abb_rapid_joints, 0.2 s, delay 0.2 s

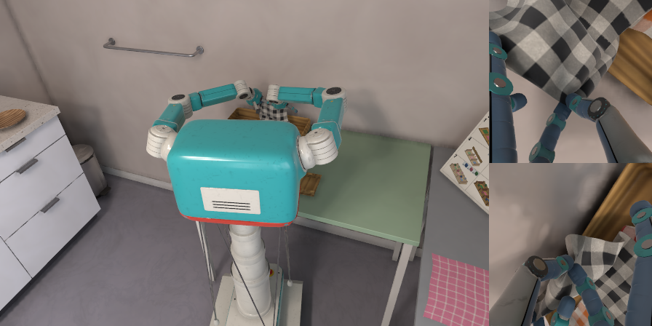R joints 87 31 -81 81 42 -71 -70, 654 -89 158, 74 -7 -67, -57 47 -68, 0, tips 0 -5 122, 75 0 122, 0 5 121, -76 0 122. L joints 81 27 -69 71 48 -52 45, 679 23 159, 69 -28 -66, -59 30 -75, 0, tips 0 2 123, 83 0 119, 0 -6 124, -75 0 122. Torso joints 420. Base. Camera -952 -270 1095, 76 19 -62, 18 -98 -9
T_ROB_R: MoveAbsJ [86.8,31.1,-81.2,81.3,41.8,-70.7,-70.5], vmax, fine, tool0;
T_ROB_R: g_MoveTo 0.0;
T_ROB_R: Set_thumb [0.0,-5.2,122.5];
T_ROB_R: Set_index [75.5,0.0,121.8];
T_ROB_R: Set_middle [0.0,5.2,121.3];
T_ROB_R: Set_ring [-75.6,0.0,121.8];
T_ROB_L: MoveAbsJ [80.6,26.9,-69.3,70.7,48.0,-52.0,45.5], vmax, fine, tool0;
T_ROB_L: g_MoveTo 0.0;
T_ROB_L: Set_thumb [0.0,2.3,123.4];
T_ROB_L: Set_index [83.1,0.0,118.7];
T_ROB_L: Set_middle [0.0,-6.3,124.3];
T_ROB_L: Set_ring [-75.2,0.0,121.7];
Set_torso [419.8];
Set_base [0.0,0.0,0.0];

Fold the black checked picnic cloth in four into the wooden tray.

T_ROB_R: MoveAbsJ [87.0,31.8,-82.3,85.6,43.3,-72.6,-67.5], vmax, fine, tool0;
T_ROB_R: Set_thumb [0.0,13.5,109.2];
T_ROB_R: Set_index [75.7,0.0,121.6];
T_ROB_R: Set_middle [0.0,-18.9,102.7];
T_ROB_R: Set_ring [-75.7,0.0,121.6];
T_ROB_L: MoveAbsJ [79.1,29.4,-69.3,77.2,47.8,-55.4,48.0], vmax, fine, tool0;
T_ROB_L: Set_thumb [0.0,-18.9,107.3];
T_ROB_L: Set_index [85.1,0.0,117.2];
T_ROB_L: Set_middle [0.0,24.4,99.1];
T_ROB_L: Set_ring [-75.6,0.0,121.9];
